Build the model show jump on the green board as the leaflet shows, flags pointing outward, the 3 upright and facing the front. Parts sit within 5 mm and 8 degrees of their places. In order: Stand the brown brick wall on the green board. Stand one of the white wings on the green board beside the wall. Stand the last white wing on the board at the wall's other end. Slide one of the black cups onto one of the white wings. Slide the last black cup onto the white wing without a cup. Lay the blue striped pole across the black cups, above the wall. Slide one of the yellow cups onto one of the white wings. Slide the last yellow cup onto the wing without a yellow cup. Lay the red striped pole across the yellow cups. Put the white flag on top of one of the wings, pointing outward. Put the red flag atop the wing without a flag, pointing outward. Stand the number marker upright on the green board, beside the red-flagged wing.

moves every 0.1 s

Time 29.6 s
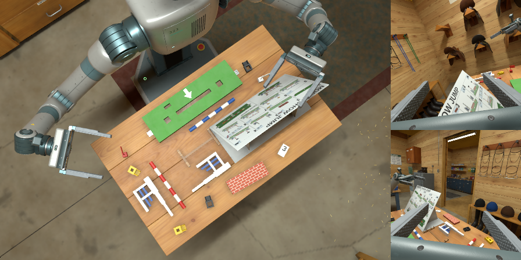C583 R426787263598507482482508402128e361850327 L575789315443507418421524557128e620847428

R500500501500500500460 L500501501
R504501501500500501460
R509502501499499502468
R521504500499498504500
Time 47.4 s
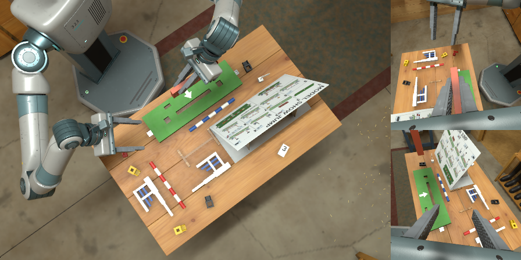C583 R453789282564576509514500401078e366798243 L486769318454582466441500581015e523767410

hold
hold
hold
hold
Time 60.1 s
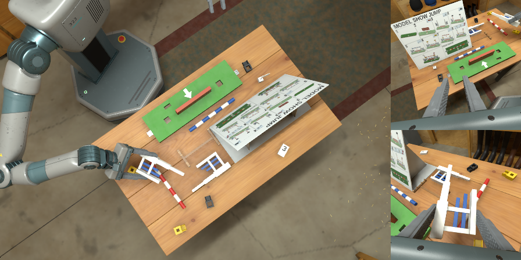C583 R457839260572569495464531412089e329812251 L520789396520577439405500469033e513785509

R514465568508470476500 L495500488499505503500
R513467567508471474500 L487499476498511505500
R512468566507472473500 L479497463497517508500
R511469565507474472500 L471496451496523511500
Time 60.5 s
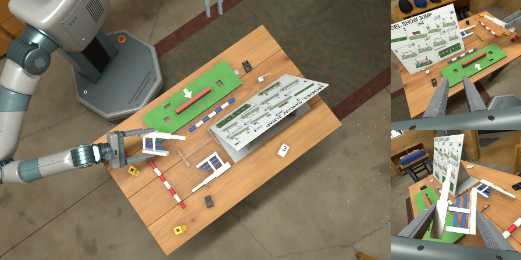C583 R460827283584546528506543410089e323811253 L515788389510576436402495479033e517786502

R511471564507475471500 L467496444495527513500e527512438
R510473562507477471500 L464497440493529514500e524516434
R508475558507479472500 L463499439491529514500
R506478551506482476500 L463501439490528514500
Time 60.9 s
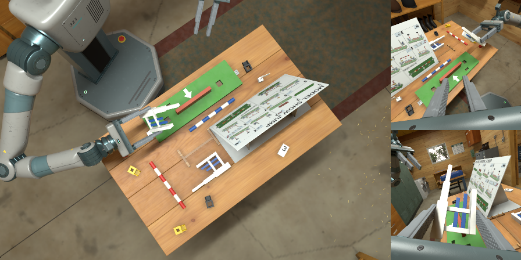C583 R463818303583515554544542420089e327829259 L504786369477571433403479512033e525792482

R504483542505486480500 L463505441489528514500
R504488530503490485500 L463507441488527514500
R503493520502494490500 L464509443487526514500
R502497511501496494500 L465511445487524513500
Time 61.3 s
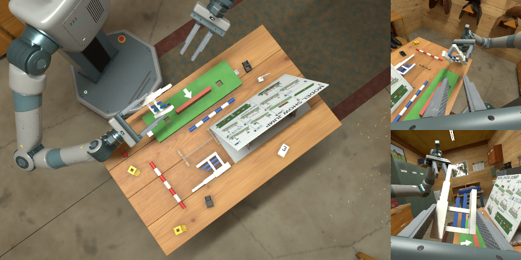C583 R464813315576496565562534429089e335846269 L491788349445556438417468545033e527804458

L467513450488521512500
L471513458490516510500
R502500501 L475512467492511507500
L482509478495507505500
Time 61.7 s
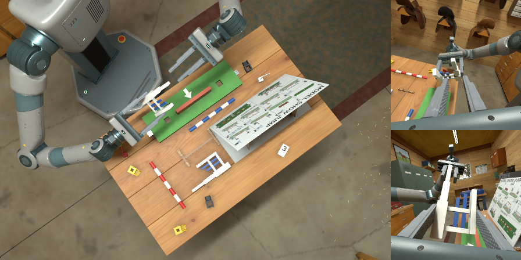C583 R463812316575494566564533431089e336849270 L480792333426541446433466566033e523815439

L489507487497504503500
L496504493
hold
hold
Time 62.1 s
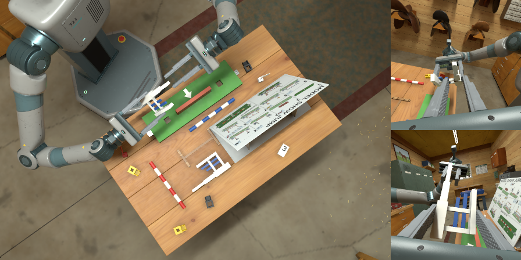C583 R463812316575494566564533431089e337848270 L477793330423537448436466569033e522817435

hold
L496504498
L490506494499500500500
L482509490
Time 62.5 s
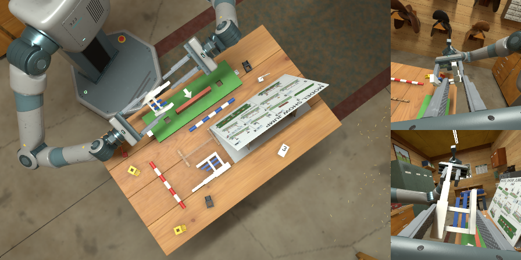C583 R463812316575494566564533431089e337848270 L474794329423537448436467569033e521818434

L478511487499500500500
L477512486499500500500
L478512486
L483510488
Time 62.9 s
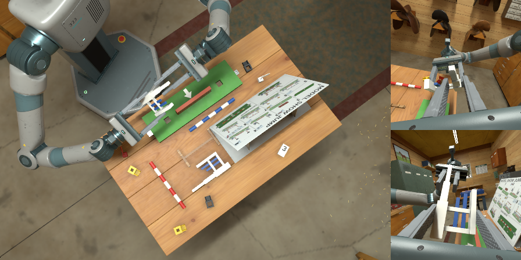C583 R463812316575494566564533431089e337848270 L466798324424537447436467570033e520821431

L487508491
L494505494
hold
hold
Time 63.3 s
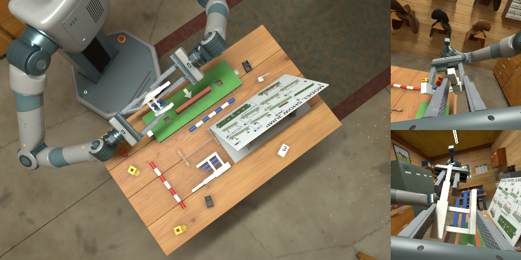C583 R463812316575494566564533431089e337848270 L464799322424537447436467570033e519822429

hold
L501501501500500500467
hold
hold
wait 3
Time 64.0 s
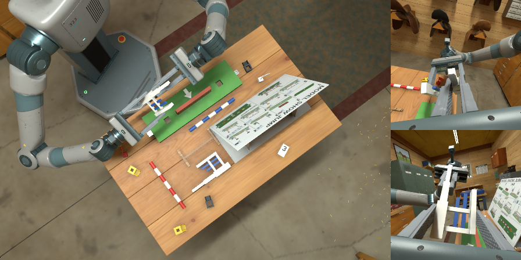C583 R463812316574494566564533431089e337849270 L463799322424537447436467570016e519822429

R502501500500501501517
hold
L502501500
hold
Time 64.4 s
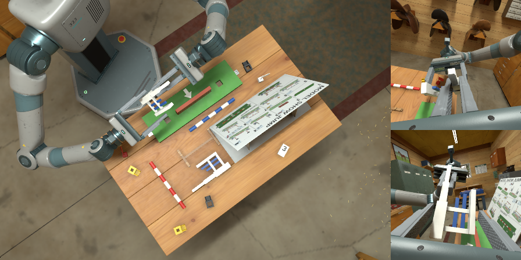C583 R463812316575494566564533430106e336848270 L463799322424537447436467570016e519822429

R500501499
R496501496
R489501488
R482500478499501501500
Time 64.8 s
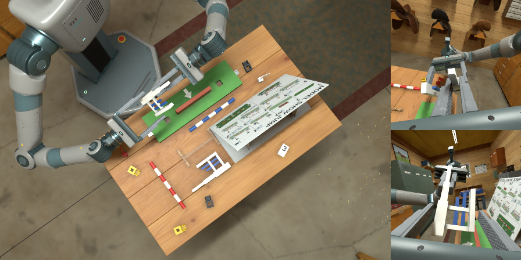C583 R461812313575494566563533430106e334848270 L464799322424537447436467570016e519822429

R484494466495503503500 L504502502501499500500
R496483458489507507500 L509503503503497498500
R511474456484510510500 L518505506506492496500
R521469459481512513500e505432456 L529508510511487494500
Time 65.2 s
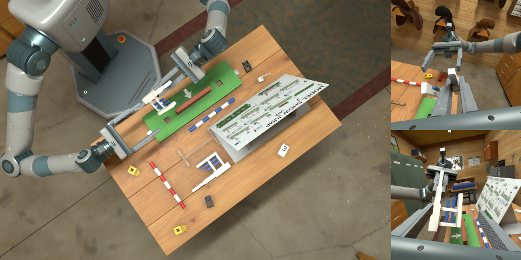C583 R459807300580508559555529422106e328834262 L467800323428542445432466565016e520821430

R524468463480513515500e517444464 L538511514514482492500
R520470468480513516500e526457472 L545514517517478490500
R514471470480513517500e532464477 L550516518518475489500
R504476475482513519500e530465480 L553518519518472488500
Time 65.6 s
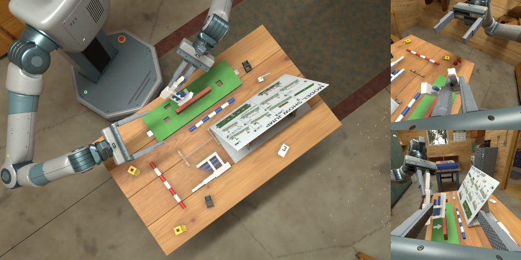C583 R465796289583536543539517410106e338818251 L481805328448560439414465538016e525811441

R495479479482513520500e525460481 L554520520517471488500
R484484484483513521500e520454484 L557523522516469488500
R474487489484512523500 L560526524514466487500
R469491493487510522500 L562529526513464487500
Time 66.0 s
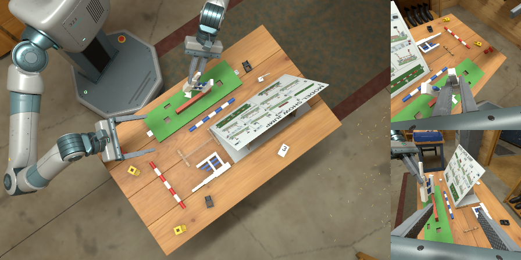C583 R459790283576562521522507403106e349804245 L500812335481577439403475498016e528800451

R469494497489508520500 L563532526511463486500
R475497499492506516500 L562535526509464486500
R482498499495504511500 L559538524507465486500
R490500500497502507500 L549538521505471488500
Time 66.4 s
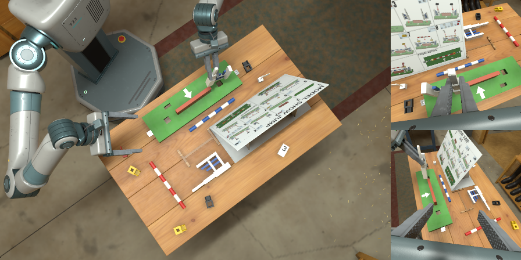C583 R450789283565575510514501401106e355793242 L520824344519583447410492456016e528798458

L536538516503478491500
L523532510502486494500
L513525506501492497500
L507515503
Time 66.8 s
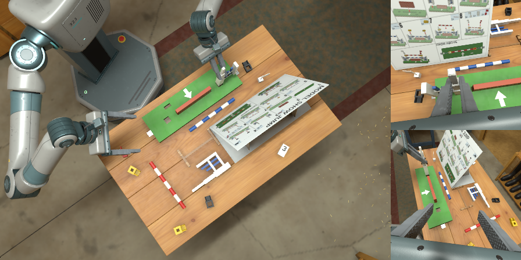C583 R449789283563577509514500401106e356792242 L528834347533582453419499442016e527803459

hold
hold
L501502500500500500500
hold
hold
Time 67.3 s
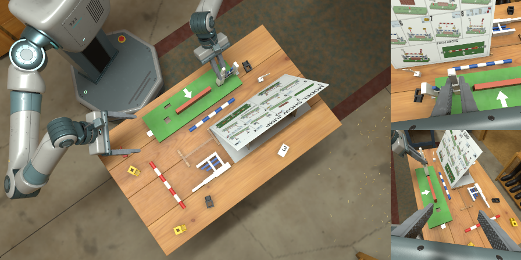C583 R449789283563577509514500401106e356792242 L528835348533582453419499441016e527804459

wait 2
L501502501
L501505500
L501507500
L501508500
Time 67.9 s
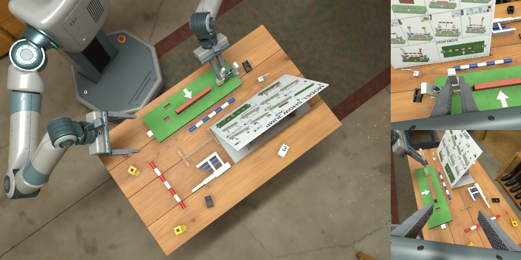C583 R449789283563577509514500401106e356792242 L528836347533582453419499441016e527804459

L501508501
L501508501
L501508501
L502507500
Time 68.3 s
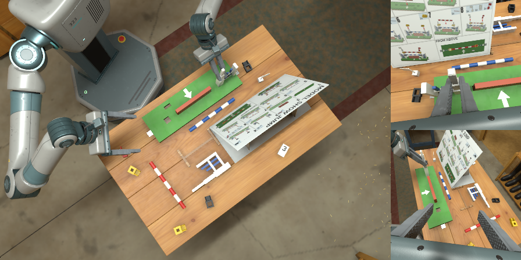C583 R449789283563577509514500401106e356792242 L528838348533582453419499441016e526806460

L502507500500500500500
L502507500
L501507500
L501507501
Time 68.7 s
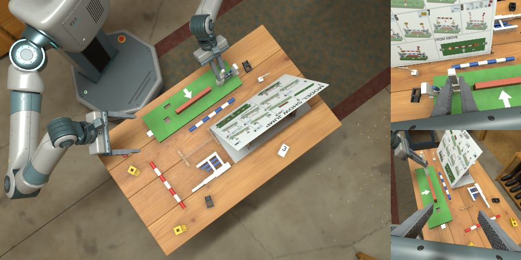C583 R449789283563577509514500401106e356792242 L528840347533582453419500441016e526807460

L501507501
hold
hold
hold
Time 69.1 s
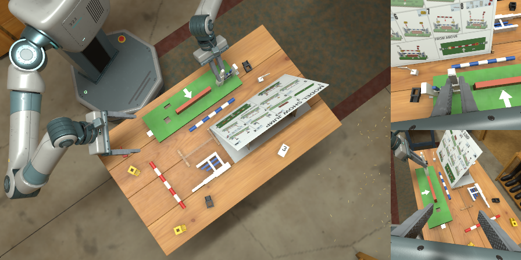C583 R449789283564577509514500401106e356792242 L528841348534582453419500441016e526808460

R502501500500500500460 L502503500500500500515
R502500500500500500460
R502500500500500500460
R502500501500500500475
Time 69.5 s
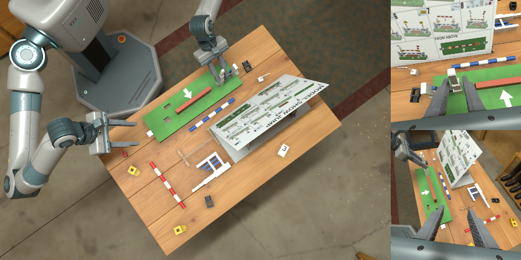C583 R449789282564577509514500401043e356792242 L528841348534582453419500441031e526808460

hold
hold
R502501500 L501500500
R505504498 L500497502
